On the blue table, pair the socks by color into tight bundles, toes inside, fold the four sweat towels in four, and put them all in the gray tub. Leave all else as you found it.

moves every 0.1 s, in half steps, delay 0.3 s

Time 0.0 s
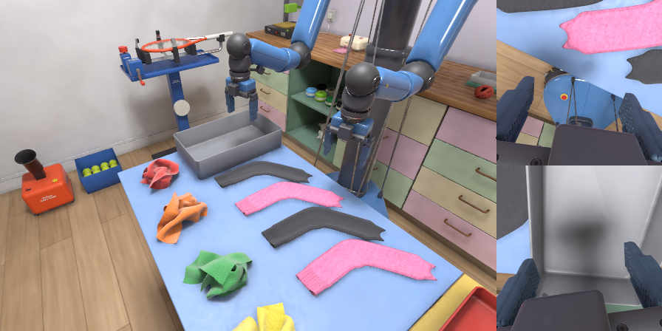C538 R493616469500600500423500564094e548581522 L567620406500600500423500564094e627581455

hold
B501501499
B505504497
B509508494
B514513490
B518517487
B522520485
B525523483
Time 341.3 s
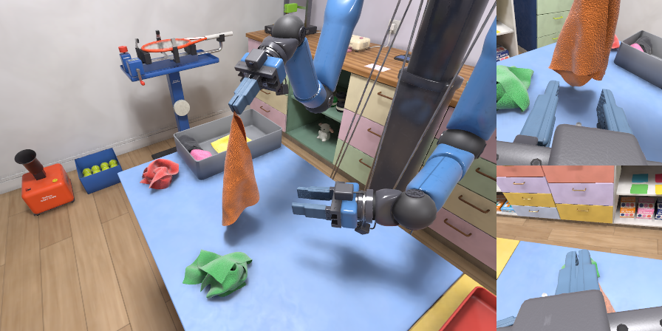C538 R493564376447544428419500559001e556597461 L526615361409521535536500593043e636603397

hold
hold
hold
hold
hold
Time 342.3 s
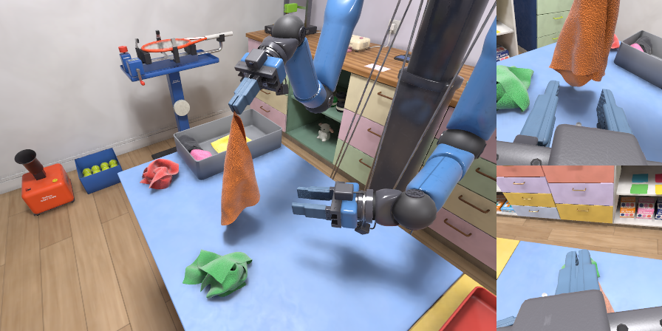C538 R493564376447544428419500559001e556597461 L526615361409521535536500593043e636603397

hold
hold
R520504497500504500500 L517502491497498494497
R541510495500510500500 L534502485496494487495
R555512495500514500500 L543502481494492483500
R558516495500516500500 L546502478493492479500
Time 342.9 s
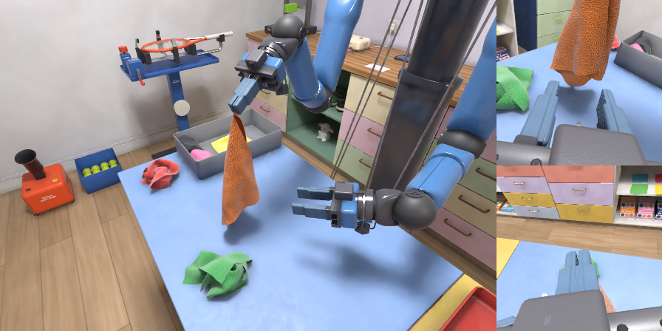C538 R493564376447544428420500559001e558598461 L526615361409522535536500593043e637603397

R547518495499518501500 L536502482493492479500
R531520497500516500500 L524504490494492480495
R510522501503514497500 L508508494494494480500
R493526507504514496500 L499510499495494482500
R485528513506514494500 L496512501495494485500
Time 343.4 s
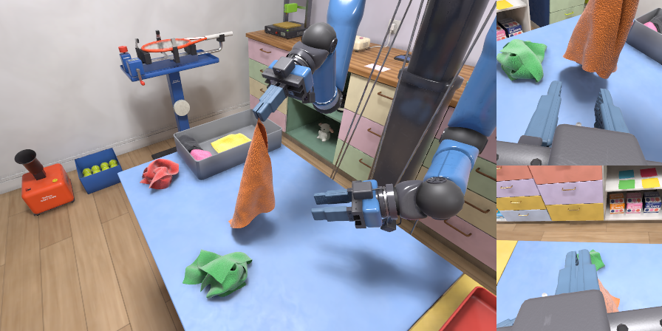C538 R507569375436544437430500571001e566600464 L537616356412541525528500596033e640603401

R479528519506512494500 L496512501495494485497
R476528522506512494500 L496512501495494485500
R476528522504512493500 L496512501497494486500
R475528520504512493500 L493512502497494486500
R473528519506510494500 L493512502497494486500
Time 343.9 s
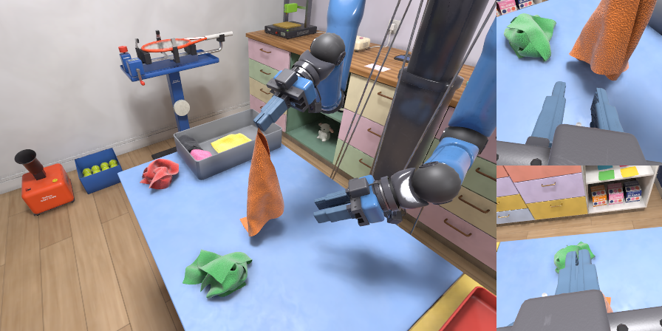C538 R504576378431550447439500579001e567600465 L537619355418555519523500597030e640603400

R473528519504508493500 L492510506497494486500
R480522515503506494500 L492506506500496489497
R492510506 L497502503500500494497
R499502501 L500500500500500500497
hold
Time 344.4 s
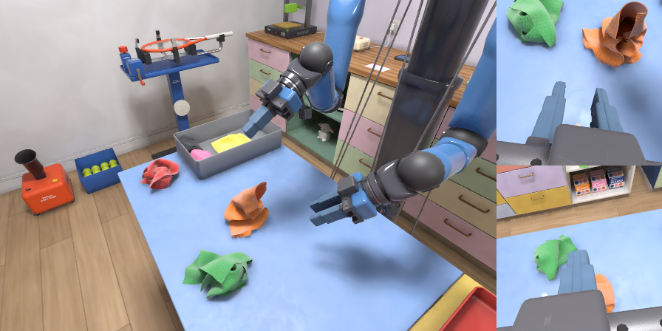C538 R496584384430556456447500585000e566600466 L534622356426566513517500599030e638603398

hold
hold
hold
hold
R496510510501494499510
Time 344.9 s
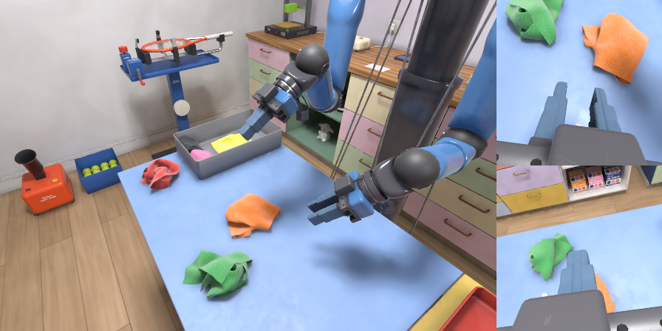C538 R496585384430557456447500585000e566600466 L534622356426566513517500599027e638603398

R493522521504486496509
R489532531506480494500
R487536534506478494507
R487538537507476493500
R485540538507474493508
R487542537507474493500
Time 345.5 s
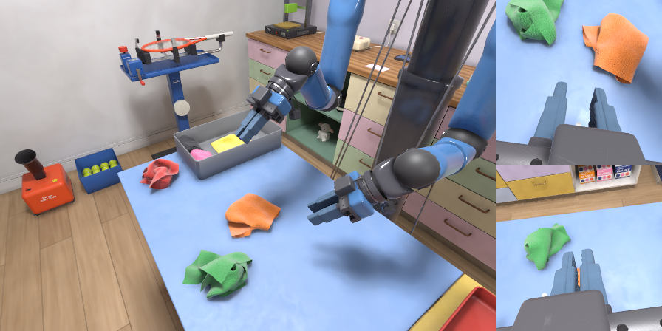C538 R494591390439561449436499577008e567602473 L534622356426566513517500599027e638603398

R488542536508472491504
R492538531510472493500
R493538527508474494500
R496536521508476494500
R497534517511476494500
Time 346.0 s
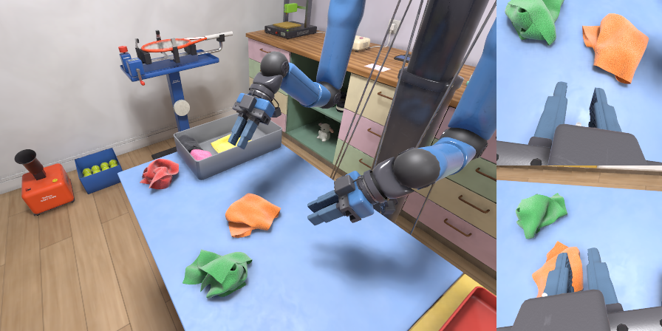C538 R490603400458569441418499557020e568602479 L534622356426566513517500599027e638603398

R500532514513474496500
R500534514514474497504
R502534513515474495500
R502532513514476494505
R500530511513476496500
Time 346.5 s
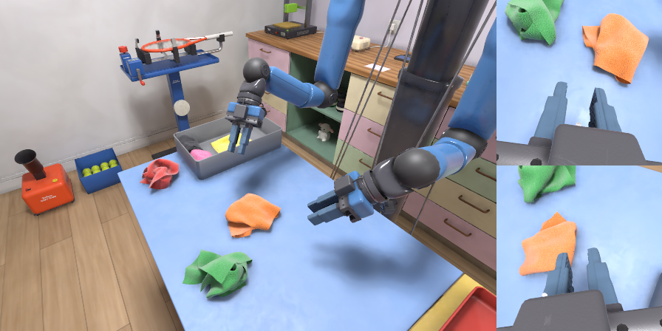C538 R490614405478578441405499533022e564602478 L534622356426566513517500599027e638603398

R502528510511478497500
R502522507508482497500
R502516507506486497500
R500508503504492499500
hold
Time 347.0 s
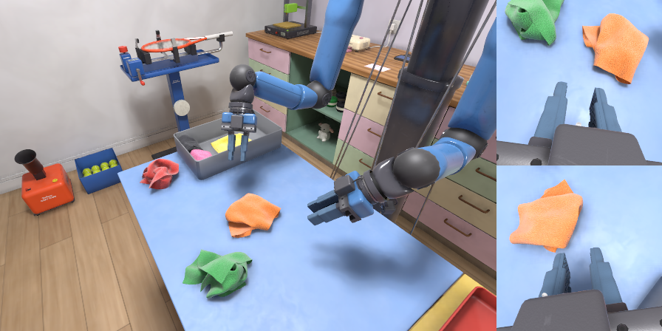C538 R490621408493584446401500512025e559601476 L534622356426566513517500599027e638603398

hold
hold
R501502490503508500500
R501504479507516498503
R502504469508520497500
R502506463510522496500
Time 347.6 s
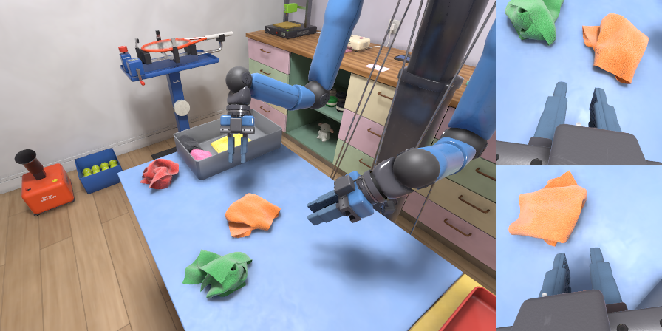C538 R490622408494585448401500511025e558601475 L534622356426566513517500599027e638603398

R502506460513524496500
R501506459513526496500
R501508456513526496500
R502510455513528496500
R502510452513528496500
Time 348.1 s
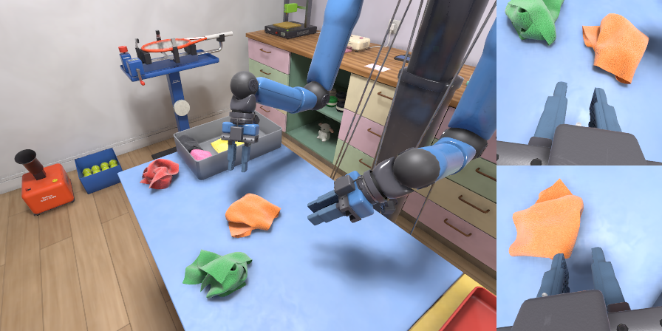C538 R491624397487591460406502534028e555599469 L534622356426566513517500599027e638603398

R499512452513526496503
R498516451510528496500
R498524448508530494500
R496534441508532491500
R495540436508534491503
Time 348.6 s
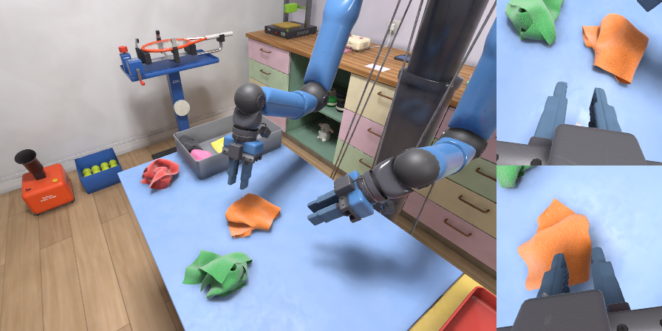C538 R491628383482595475419500558028e551595456 L534622356426566513517500599027e638603398

R493542446506528494500
R494544458504520496500
R494542477501512499500
R494536492500504500500
R497534497
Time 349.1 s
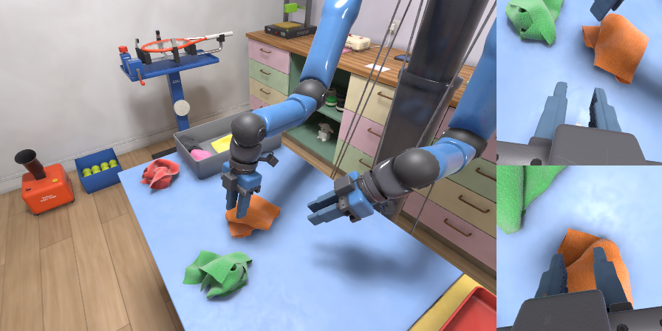C538 R489639368483598487438500578031e545585441 L534622356426566513517500599027e638603398

R496532499
R497530500
R499522499
R500512500
hold
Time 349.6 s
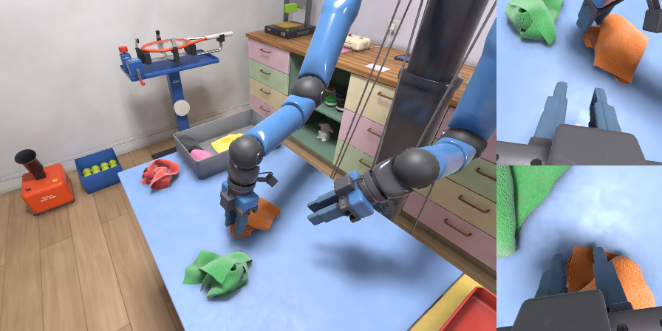C538 R488649367483598488439499579031e543583439 L534622357426566513517500599027e638603398

R501500501500500500497
hold
hold
R500498500500500500509
hold
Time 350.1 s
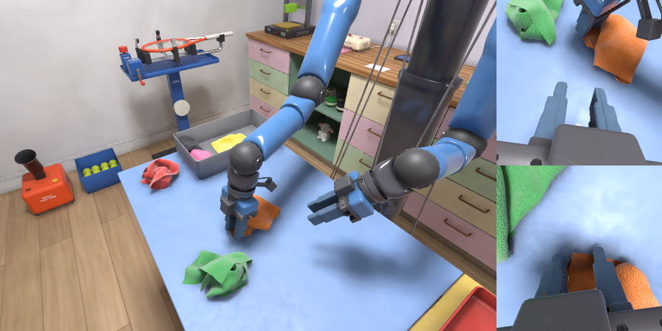C538 R488651367483598488439500579031e543583439 L534622356426566513517500599027e638603398

hold
hold
R500500500
R500504500
R500506500
R500506500
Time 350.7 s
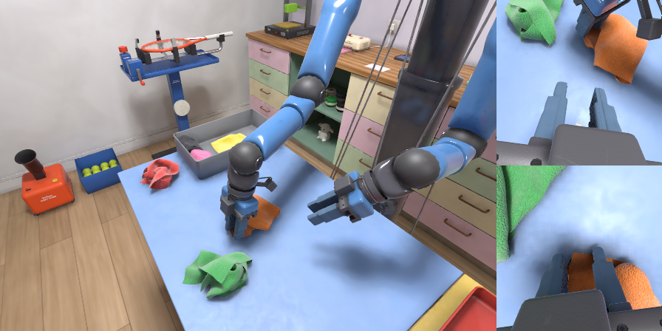C538 R488650367483598488439500579030e543583439 L534622356426566513517500599027e638603398

R500504500
R500504500
hold
R500504500
R500506500
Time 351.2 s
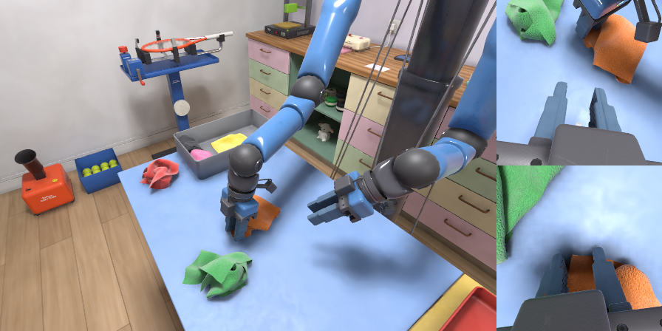C538 R488652367483598488439500579030e543583439 L535622356426566513517500599027e638603398

hold
R501506501500500500495
hold
R500508500500500500490
hold
R500506503501500499490
hold
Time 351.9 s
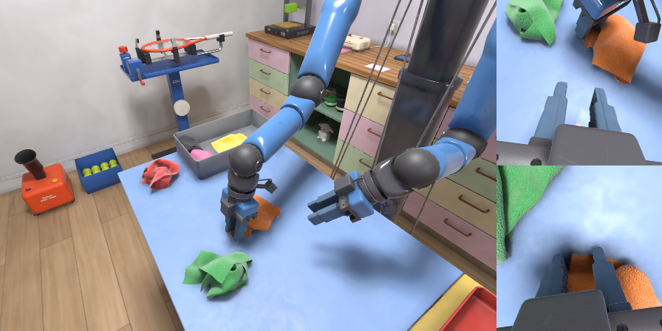C538 R488652366483598487439500579020e543583439 L535622357426566513517500599027e638603398

R500508503500502500495
hold
R500506503501500501497
hold
R501508501501500499495
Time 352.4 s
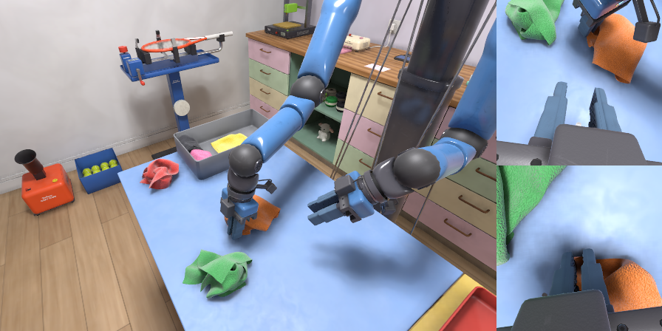C538 R488652366483598487440500580005e543583439 L535622357426566513517500599027e638603398

hold
R501508501500498500500
hold
hold
hold
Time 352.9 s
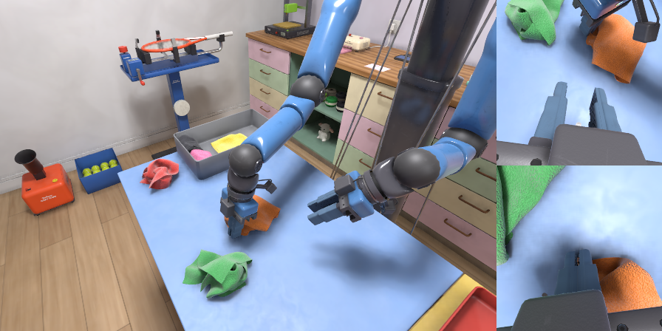C538 R488652366483598487439500579003e543583439 L535622357426566513517500599027e638603398

R501494501500500500500
R501484504
R501474504499500501500
R503468506499498504500
R503460506497498506500
R503458506
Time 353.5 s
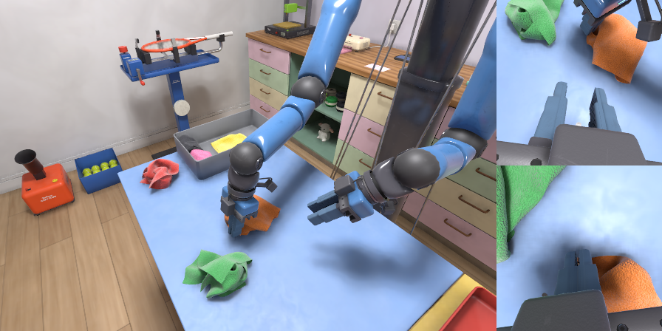C538 R488650367483598487439500579003e544584440 L534622356426566513517500599027e638603398

R501456504497498503500
R501454504496498504500
R502452507496498504500
R502448507497498506500
R504444507495498509500
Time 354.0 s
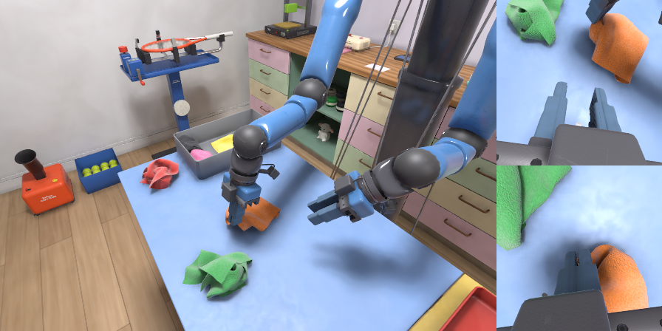C538 R489637368479596483438500578003e547588444 L534622356426566513517500599027e638603398

R507442510492498509500
R509434511488498513500
R509426514485498519500
R510424515483496520500
R510422515482496522500
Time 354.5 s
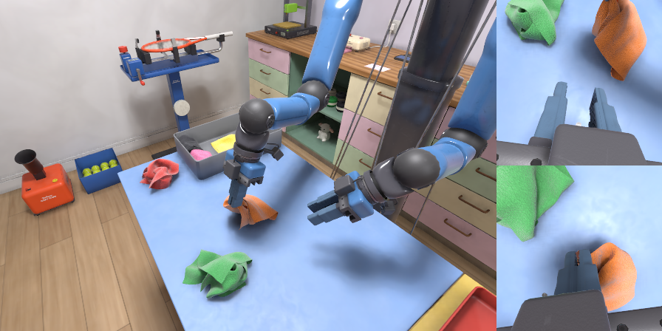C538 R490621371471592476436500577003e550591448 L534622356426566513517500599027e638603398

R512422514481496523500
R512424511482496522500
R510430510483498520500
R510434507483498520500
R509436505485496519500
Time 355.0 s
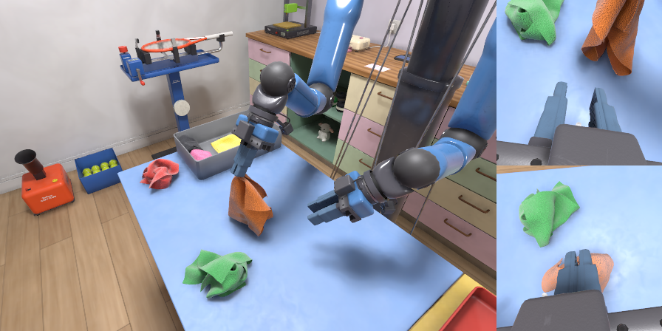C538 R493599375454579459434500575003e556596455 L534622356426566513517500599027e638603398

R509436505483496517500
R509436505483498517500
R510438507485498516500
R509442505486498514500
R507448504488498516500
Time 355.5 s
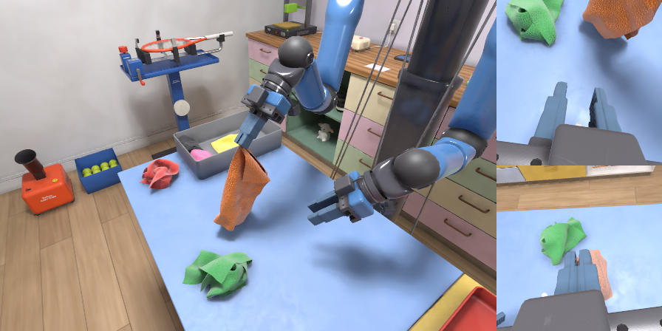C538 R496581377443562447432500573003e560598459 L534622356426566513517500599027e638603398

R506458503490498513500
R506466503492498509500
R503480503494500506500
R500494500
hold
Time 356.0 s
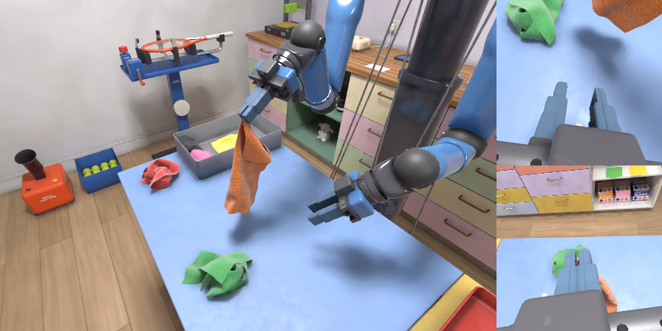C538 R498567378437549440431500572003e561598460 L534622356426566513517500599027e638603398

hold
hold
hold
hold
hold
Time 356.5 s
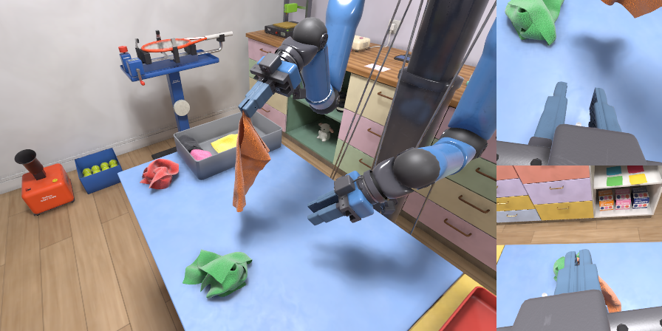C538 R498567378436547439431500572003e561598460 L534622356426566513517500599027e638603398

hold
hold
hold
hold
R501500501500498500500
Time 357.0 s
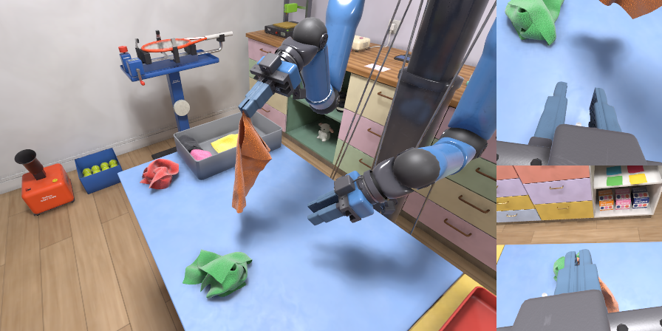C538 R498567378436547439431500572003e561598460 L534622356426566513517500599027e638603398

hold
hold
hold
hold
hold
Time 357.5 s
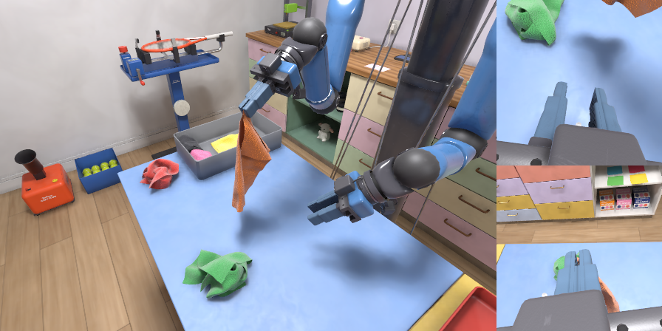C538 R498567378437547439431500572003e561598460 L534622356426566513517500599027e638603398

hold
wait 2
R515510493503504497500
R531522485503506494500
R542530479504508493500
R549536478507510493500
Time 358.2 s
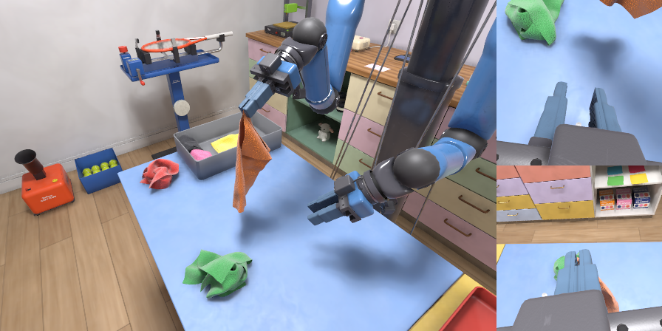C538 R499568378436549440431500573003e562598460 L534622357426566513517500599027e638603398

R549540478508510491500
R546540478507510490500
R539540482507512490500
R529540487505512491500
R515538493505510491500
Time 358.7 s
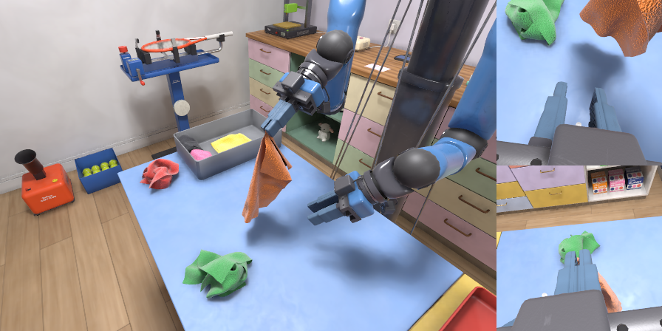C538 R512578372435557449439500579003e567598458 L535622356426566513517500599027e638603398

R504536501505510491500
R495532509505510491500
R490532513505510491500
R486532517505510491500
R483532520505510491500
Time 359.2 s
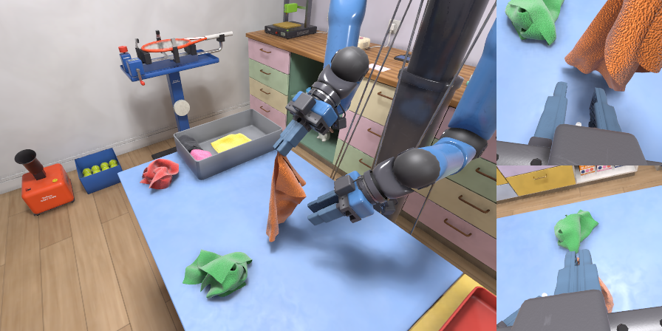C538 R515589371435565460448500585003e569598457 L534622356426566513517500599027e638603398

R481532520504510490500
R481532520505508491500
R479532522505508491500
R479534522503508491500
R475536523503506491500
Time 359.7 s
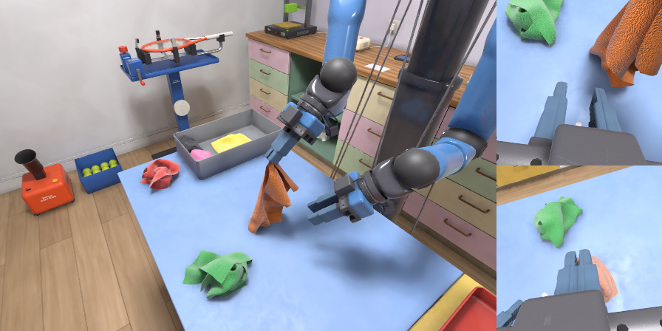C538 R510599376438573469455500590003e567598458 L534622356426566513517500599027e638603398

R472534523504506490500
R469534523504506490500
R468536525504506493500
R468536525504506493500
R468534525503506491500
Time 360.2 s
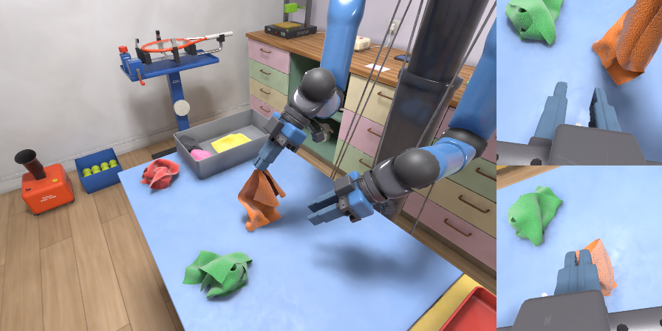C538 R502609383443579476461501592003e565599461 L534622356426566513517500599027e638603398

R468534525503506491500
R469536523504506493500
R468536522503506491500
R468536522504506490500
R468536522504506490500
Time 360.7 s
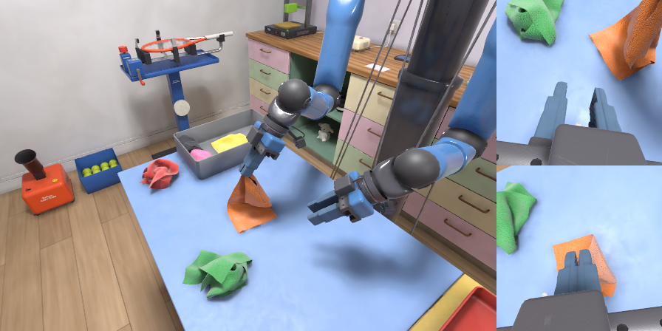C538 R493619389449584481466500594003e562599463 L534622356426566513517500599027e638603398

R468536522503506491500
R468536522503506491500
R468536522503506491500
R471534522503506491500
R472532520503506491500
